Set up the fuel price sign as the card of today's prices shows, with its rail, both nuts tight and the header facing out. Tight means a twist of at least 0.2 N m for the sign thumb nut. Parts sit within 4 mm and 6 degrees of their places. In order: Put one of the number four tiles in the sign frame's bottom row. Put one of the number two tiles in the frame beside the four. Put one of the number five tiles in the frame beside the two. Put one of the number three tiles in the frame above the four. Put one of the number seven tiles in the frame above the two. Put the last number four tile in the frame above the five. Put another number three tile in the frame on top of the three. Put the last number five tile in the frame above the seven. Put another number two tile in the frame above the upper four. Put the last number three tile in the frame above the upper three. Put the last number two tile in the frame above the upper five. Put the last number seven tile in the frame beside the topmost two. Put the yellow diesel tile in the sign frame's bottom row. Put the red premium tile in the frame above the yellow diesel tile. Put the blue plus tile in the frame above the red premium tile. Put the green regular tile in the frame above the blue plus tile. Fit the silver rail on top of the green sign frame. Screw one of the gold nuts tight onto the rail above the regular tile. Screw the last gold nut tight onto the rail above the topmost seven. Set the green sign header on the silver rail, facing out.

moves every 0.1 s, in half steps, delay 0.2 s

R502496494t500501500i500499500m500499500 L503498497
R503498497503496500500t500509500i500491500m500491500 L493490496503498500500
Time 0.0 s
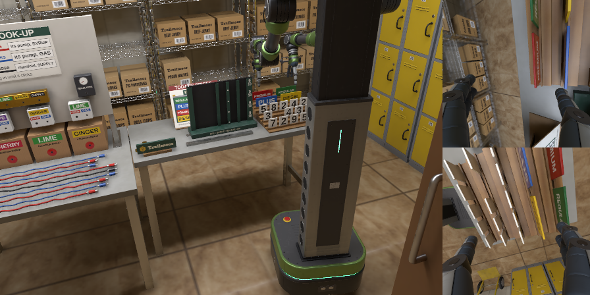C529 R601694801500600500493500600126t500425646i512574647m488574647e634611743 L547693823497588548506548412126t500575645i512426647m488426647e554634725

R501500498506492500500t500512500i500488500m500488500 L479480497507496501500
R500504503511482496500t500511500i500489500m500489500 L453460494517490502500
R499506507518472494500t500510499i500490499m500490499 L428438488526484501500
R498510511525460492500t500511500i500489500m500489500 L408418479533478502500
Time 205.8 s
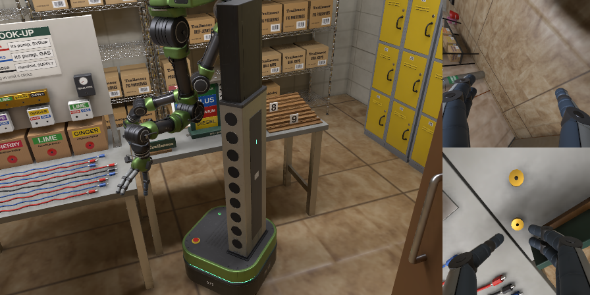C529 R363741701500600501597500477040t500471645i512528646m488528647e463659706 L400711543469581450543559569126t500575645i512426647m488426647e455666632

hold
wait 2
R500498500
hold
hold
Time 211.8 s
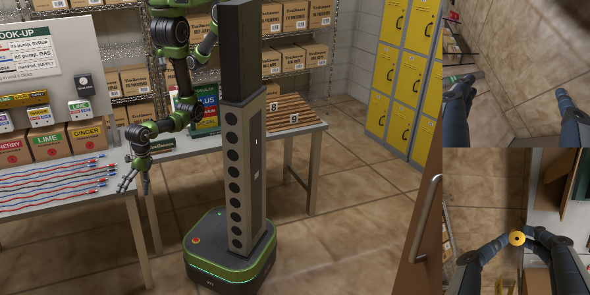C529 R394675831503600499540498409017t500482645i512517646m488515646e457643756 L400711544468581450543559568126t500575645i512426647m488426647e455666632

hold
hold
hold
hold
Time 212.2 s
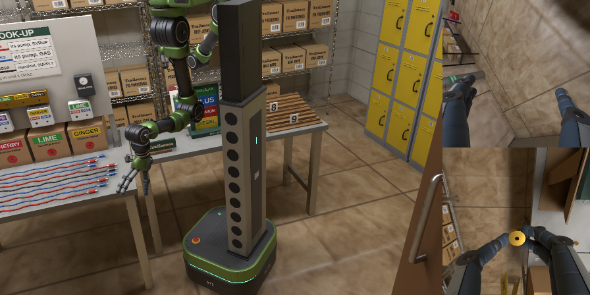C529 R396673835500600501538501408017t500482645i512517646m488515646e459643757 L400711544468581450543559568126t500575645i512426647m488426647e455666632

hold
hold
R501498496
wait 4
B497503500
B491508500
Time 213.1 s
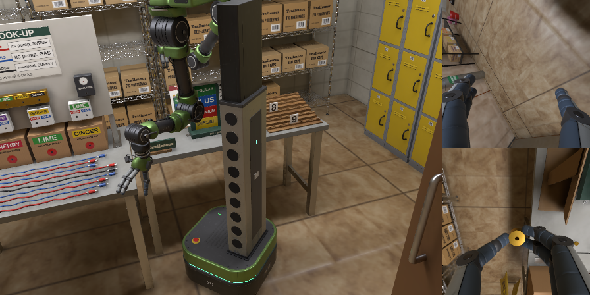C529 R396672835500600501538501408017t500482645i512517646m488515646e459643757 L400711544468581450543559568126t500575645i512426647m488426647e455666632

B483515501
B475522501
B468529501
B462534501
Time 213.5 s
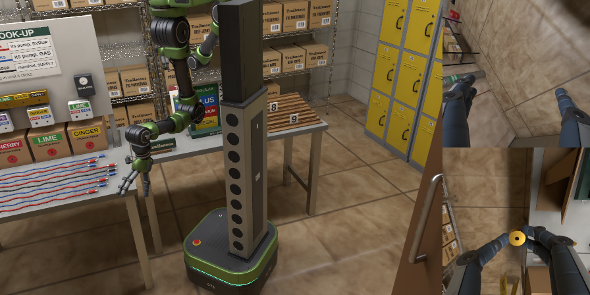C529 R397673830500600500539500408017t500482645i512517646m488515646e460643753 L402711539469581450543559568126t500575645i512426647m488426647e456666628

R501496493 B457539501
B452543501
B449546502
B447547502
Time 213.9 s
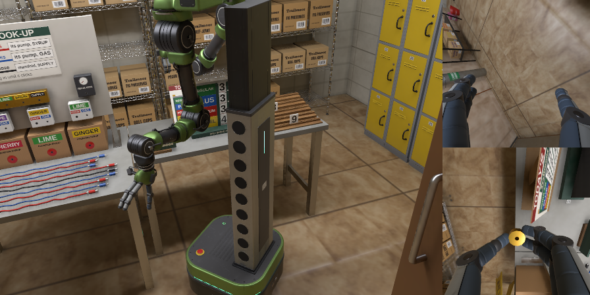C529 R404673805500600501539501408017t500482645i512517646m488515646e467643727 L410711514469581450542559569126t500575645i512426647m488426647e464666602

B446548502
B445549501
B446548502
B448546502
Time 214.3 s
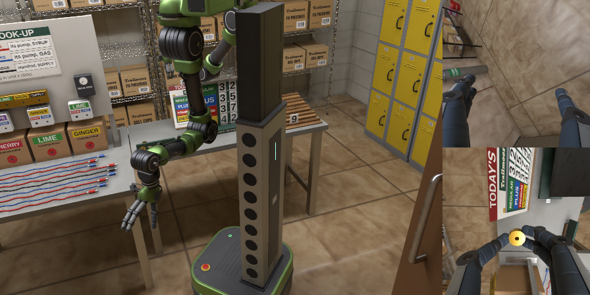C529 R411673780500600501539501408017t500482645i512517646m488515646e474643706 L418711489469581450542559569126t500575645i512426647m488426647e471666581

B452543502
B456540501
B461535501
B467530501
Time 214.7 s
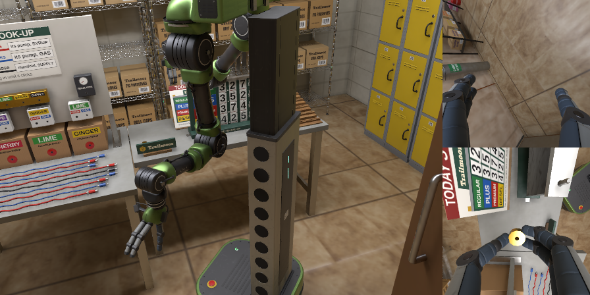C529 R419672752500600501540501408017t500482645i512517646m488515646e482643679 L427711462469581450542559569126t500575645i512426647m488426647e480666554

B474524501
Ri500493497m500495499 B481517501
B488510500
hold
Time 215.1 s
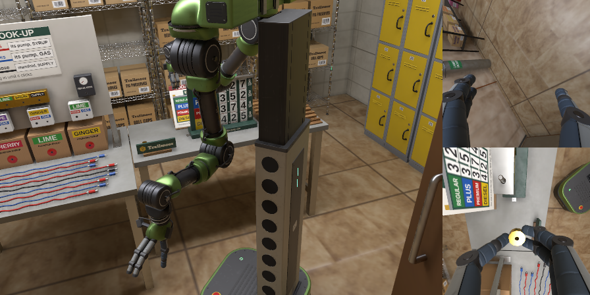C529 R424672735500600501540501408017t500482645i512517646m488515646e487643661 L432711445469581450542559569126t500575645i512426647m488426647e485666536

hold
hold
hold
hold
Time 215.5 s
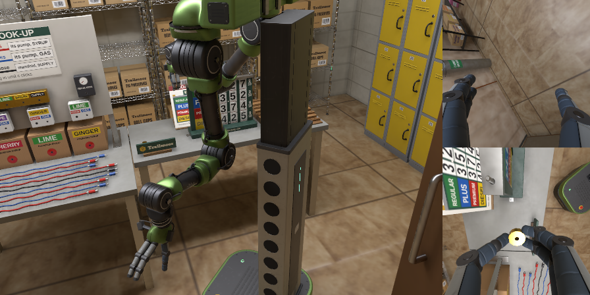C529 R425673734500600501540501408017t500482645i512517646m488515646e488643657 L433711443469581450542559569126t500575645i512426647m488426647e487666532

hold
hold
hold
hold
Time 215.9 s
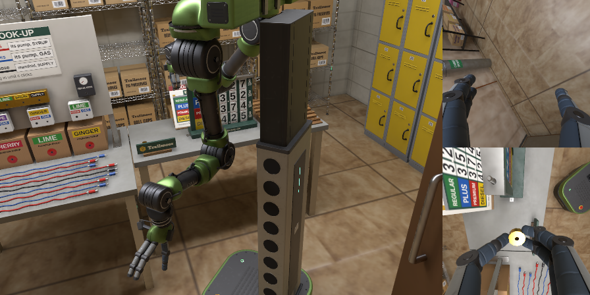C529 R425672733500600501540501408017t500482645i512517646m488515646e489643657 L433711443469581450542559569126t500575645i512426647m488426647e487666532

hold
hold
hold
R512488505500502500500
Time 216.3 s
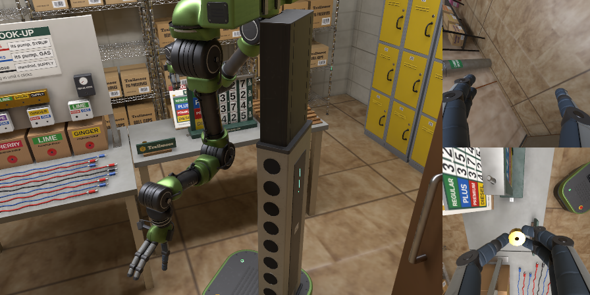C529 R424673734500600501540501408017t500482645i512517646m488515646e489643657 L433711443469581450542559569126t500575645i512426647m488426647e487666532

R523478517500504500500
R539460534500510500500
R555446547500514500500
R565436556500516500500
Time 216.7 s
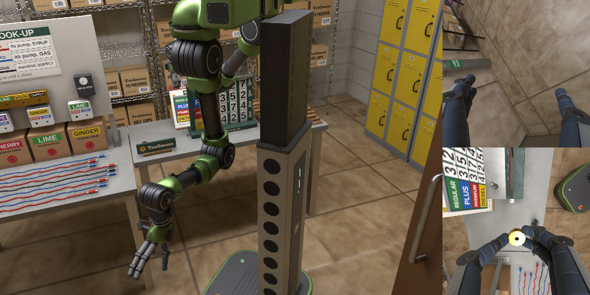C529 R426671735500600501539501408017t500482645i512517646m488515646e489643658 L433711443469581450542559569126t500575645i512426647m488426647e487666532

R568438556499516502500
R553466543
R535496527
R516514512
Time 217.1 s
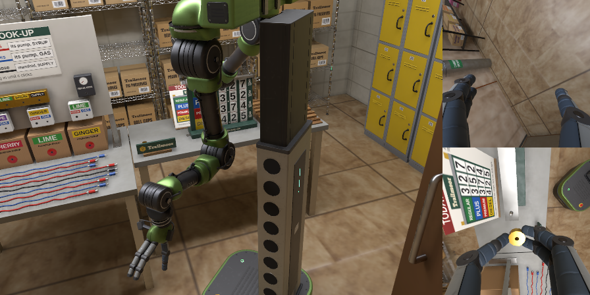C529 R437661745500600500530501405017t500482645i512517646m488515646e491639665 L433711443469581450542559569126t500575645i512426647m488426647e487666532

R507510504500502500500
hold
R501500496
hold
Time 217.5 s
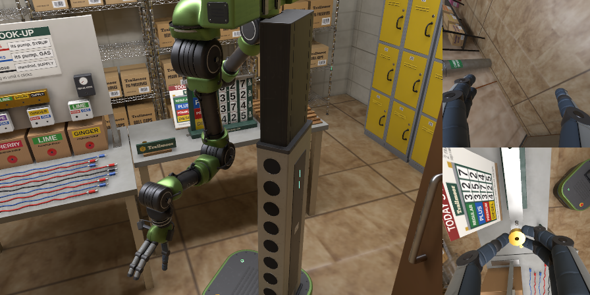C529 R439663747500600500529500404017t500482645i512517646m488515646e492639666 L433711443469581450542559569126t500575645i512426647m488426647e487666532

hold
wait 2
R506500500
R510502501
R514504502
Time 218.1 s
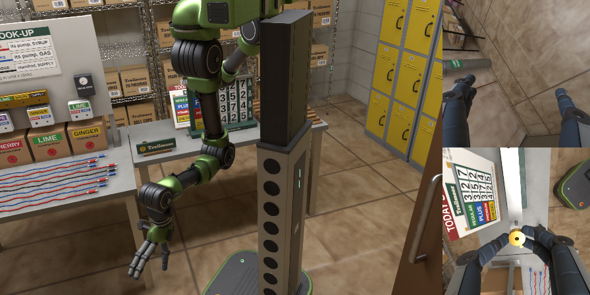C529 R439663747500600500529500404017t500482645i512517646m488515646e492640665 L433711443469581450542559569126t500575645i512426647m488426647e487666532

R514504502
R514504502
R513504500
R508506499
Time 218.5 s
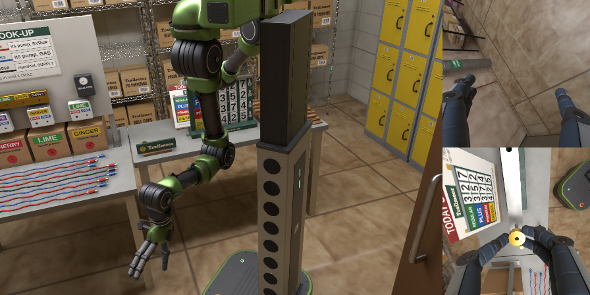C529 R441664747500600500529500404017t500482645i512517646m488515646e493640665 L433711443469581450542559569126t500575645i512426647m488426647e487666532

R506506500
R504506498
R503506497
R503508497
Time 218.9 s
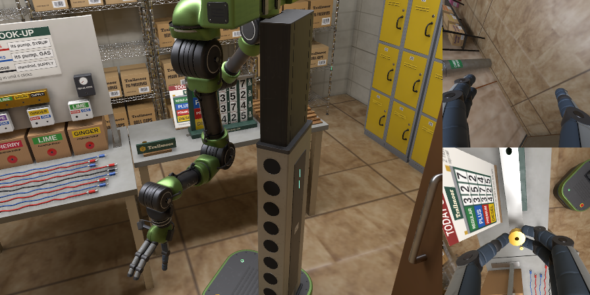C529 R442665748500600500529500404017t500482645i512517646m488515646e494641665 L433711443469581450542559569126t500575645i512426647m488426647e487666532

R501510498
R501512498
R501512498
R503514497
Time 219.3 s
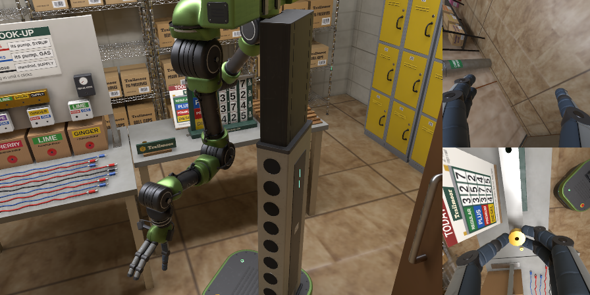C529 R442667747500600500529500404017t500482645i512517646m488515646e494642665 L433711443469581450542559569126t500575645i512426647m488426647e487666532

R503512497i500494499m500494498
R501508498
R501504498
hold
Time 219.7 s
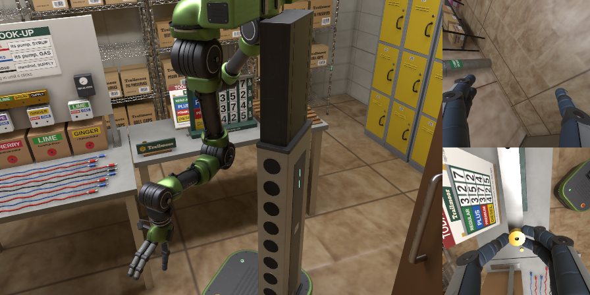C529 R442669747500600500529500404017t500482645i512517646m488515646e495642664 L433711443469581450542559569126t500575645i512426647m488426647e487666532

hold
R503496497t500504499i500496499m500496499
R503494497t500501500i500499500m500499500
R503492497t500499500i500501500m500501500
R504490493t500498500i500503500m500503500
R505490488t500497500i500504500m500504500
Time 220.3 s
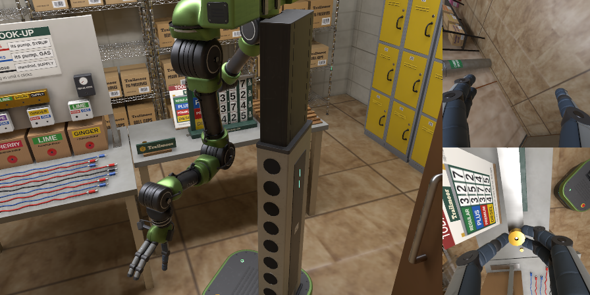C529 R442670747500600500529500404018t500481645i512517646m488515646e495642664 L433711443469581450542559569126t500575645i512426647m488426647e487666532

R509490484t500496500i500505500m500506500
R520494480t500491500i500508500m500510500
R534494476t500492499i500507500
R540496469t500494499m500506500
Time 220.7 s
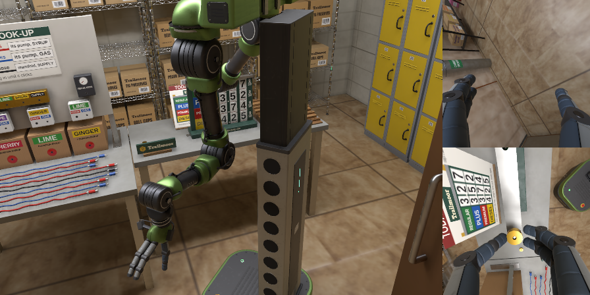C529 R442669746500600500529500404027t500476646i512521646m488519646e495643663 L433711443469581450542559569126t500575645i512426647m488426647e487666532

R534498461
R518498455
R498500453t500504500
R477500459t500506500
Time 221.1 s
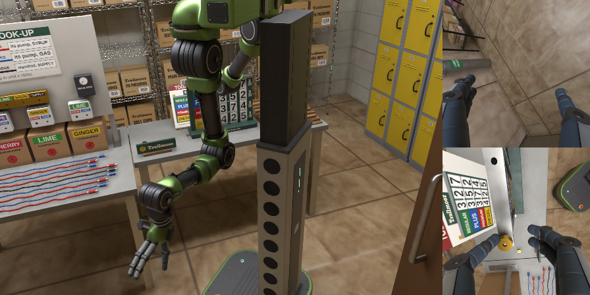C529 R447668742499600500529501404046t500464645i512527646m488527647e498647660 L433711443469581450542559569126t500575645i512426647m488426647e487666532

R458500469498498499500t500507500
R445502487t500507500
R442502506
R460500529
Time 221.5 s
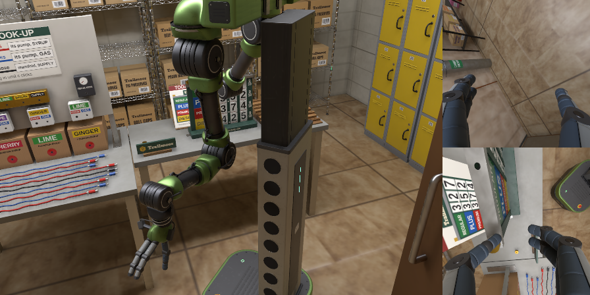C529 R448668737500600501527501404040t500470645i512528647m488527647e499649657 L434711443469581450542559569126t500575645i512426647m488426647e487666532

R480500541t500496501
R505498546t500494501
R527498542t500494501
R543498527t500494501
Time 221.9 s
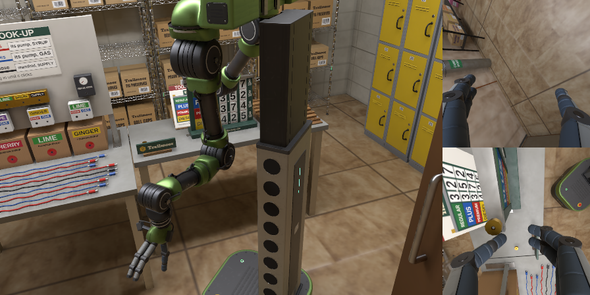C529 R439668739501600500529500404036t500474645i512528647m488528647e494645659 L433711443470581450542559569126t500575645i512426647m488426647e487666532

R552500507t500496501
R546500484
R534498466t500502500
R515498455t500503500
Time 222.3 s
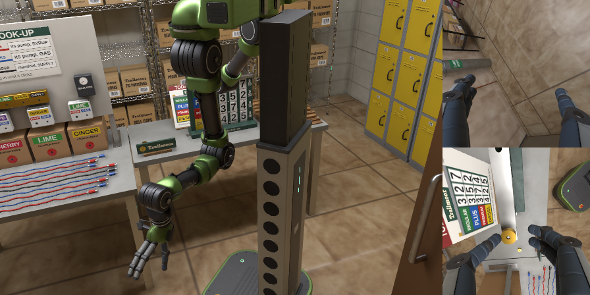C529 R444668744500600500529500404044t500466646i512528647m488528647e496645662 L433711443469581450542559569126t500575645i512426647m488426647e487666532

R496498452t500505499
R476498458t500506499
R458498469t500507499
R445498487t500506499
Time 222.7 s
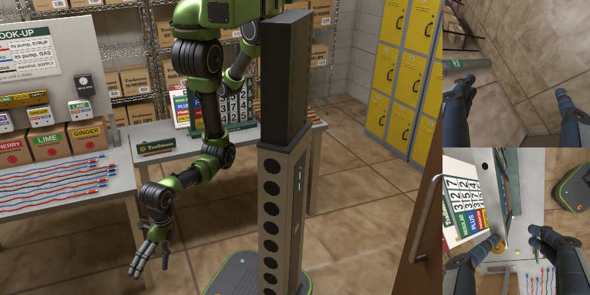C529 R449668739500600500528500404046t500464646i512528647m488528647e499649658 L433711443469581450542559569126t500575645i512426647m488426647e487666532

R445498508t500501500
R464498530t500498500
R482500542t500496501
R508498546t500495501
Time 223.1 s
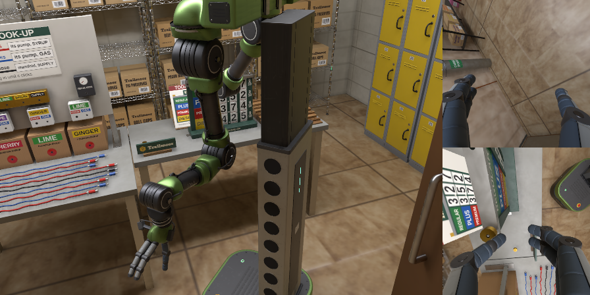C529 R442668736501600500528500404035t500475645i512528647m488528647e496648657 L433711443469581450542559569126t500575645i512426647m488426647e487666532

R529498540t500494501
R544498525t500493501
R552500507
R546502484
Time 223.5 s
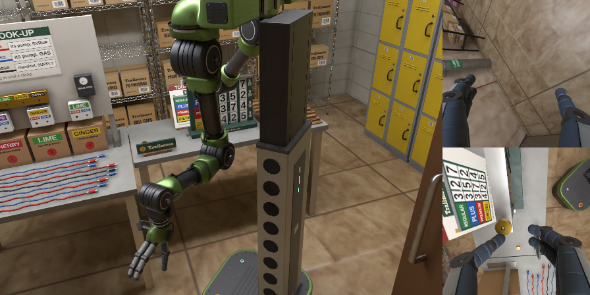C529 R440668742500600500530500404039t500471645i512528647m488528647e494644661 L433711443469581450542559569126t500575645i512426647m488426647e487666532

R534500466t500502500
R515500455t500503500
R496498452t500504500
R476500458t500506499
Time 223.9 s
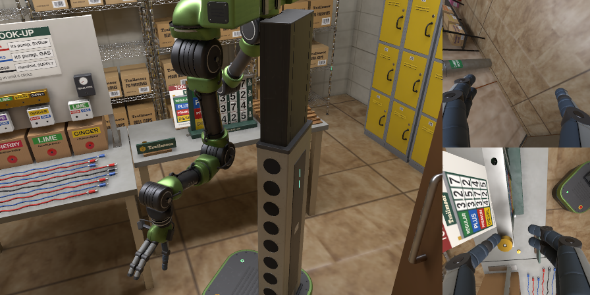C529 R448668743500600500529500404045t500465646i512528647m488528647e498647660 L433711443469581450542559569126t500575645i512426647m488426647e487666532

R459500468t500507499
R446498486t500507499
R444498507
R461498530
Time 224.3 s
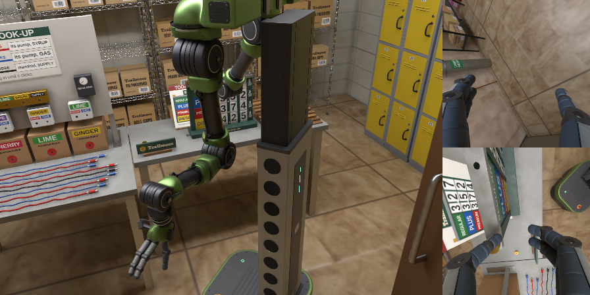C529 R448669737501600500527500404039t500471645i512528647m488528647e499649657 L434711443469581450542559569126t500575645i512426647m488426647e487666532

R482500542t500496501
R506498545t500495501
R527498539t500495501
R544498525t500494501
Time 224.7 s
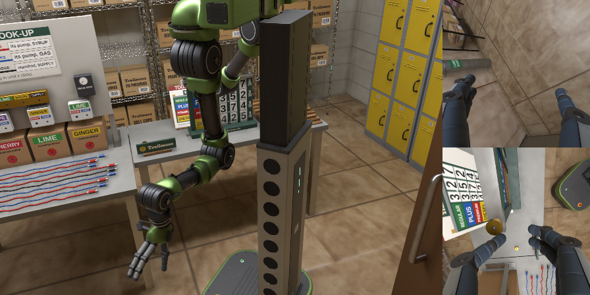C529 R439669739501600500529500404036t500475645i512528647m488528647e494645659 L433711443470581450542559569126t500575645i512426647m488426647e487666532

R553500509t500496501
R548502484
R534500466t500502500
R516500453t500504499
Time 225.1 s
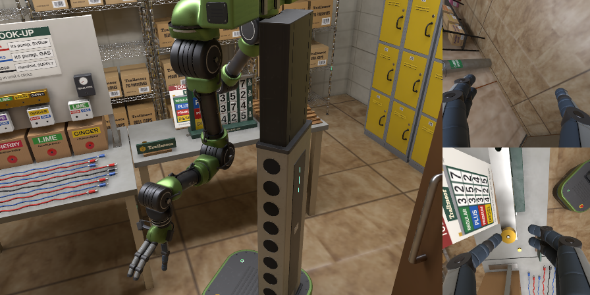C529 R445668744500600500529500404044t500466646i512528647m488528647e497646661 L433711443469581450542559569126t500575645i512426647m488426647e487666532

R496498452t500505499
R476498458t500506499
R458498469t500506499
R447498488t500504499
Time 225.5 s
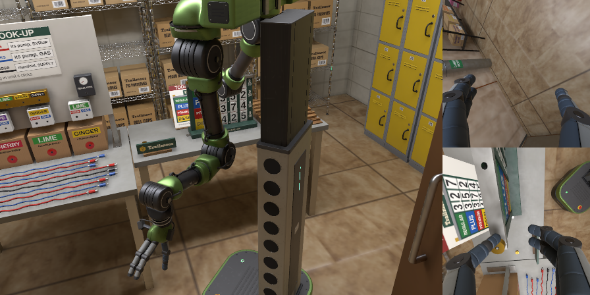C529 R449669739500600500528500404044t500466646i512528647m488528647e499649658 L433711443469581450542559569126t500575645i512426647m488426647e487666532

R451498511
R465498531t500498501
R485498542t500497501
R509498545t500495501
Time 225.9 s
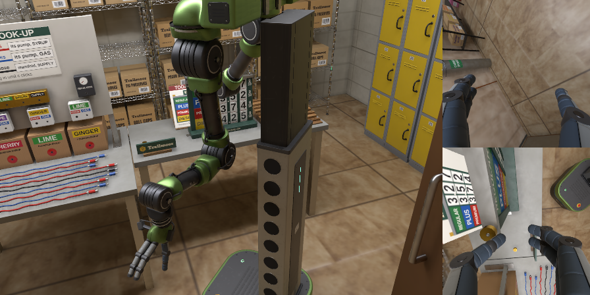C529 R442669736501600500529500404036t500474644i512528647m488528647e496648657 L433711443469581450542559569126t500575645i512426647m488426647e487666532

R527500539t500494501
R544500525t500494501
R552502507t500496501
R547502485
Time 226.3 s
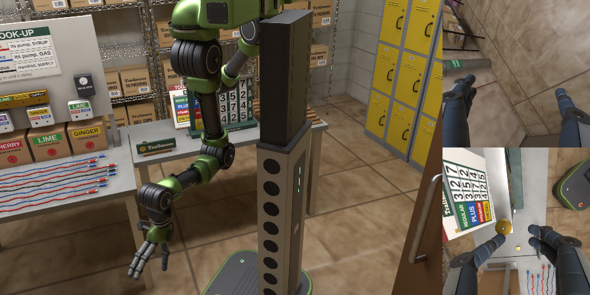C529 R440668742500600500530500404039t500472645i512528647m488528647e494644661 L433711443469581450542559569126t500575645i512426647m488426647e487666532

R537500466
R518500455t500504500
R499500452t500505499
R476500458t500507499
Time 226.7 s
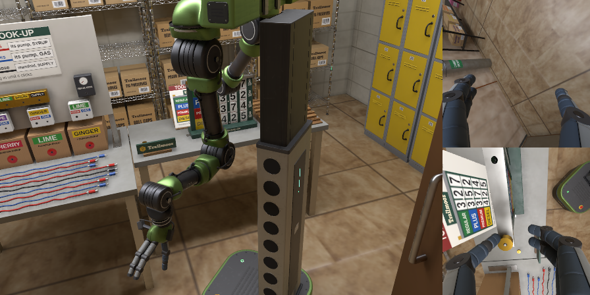C529 R447669743500600500529500404046t500464646i512528647m488528647e498647660 L433711443469581450542559569126t500575645i512426647m488426647e487666532

R458500469t500507499
R447498488t500506499
R450498509t500501500
R467498529t500498501
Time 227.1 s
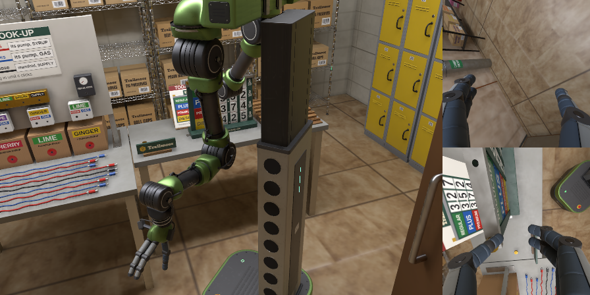C529 R447669737500600500528500404038t500472645i512528647m488528647e499649657 L434711443469581450542559569126t500575645i512426647m488426647e487666532

R483500541t500496501
R509498545t500495501
R524498539t500494501
R528498529t500493501
